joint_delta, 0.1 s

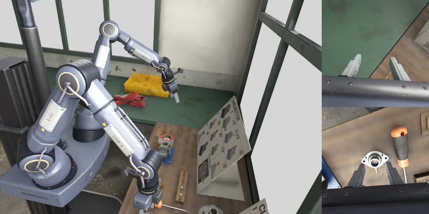R joints -32 40 -44 104 10 43 2, 457 -219 58, 0 0 -100, 22 98 0, 46. L joints 55 13 35 104 136 -42 -146, 447 455 159, 32 21 -93, 55 -84 0, 63. Torso joints 455. Base. Camera 564 -691 757, -14 85 -50, 98 20 5

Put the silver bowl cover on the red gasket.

R502501502500500499497500 L500500500500499500500500 B500500500
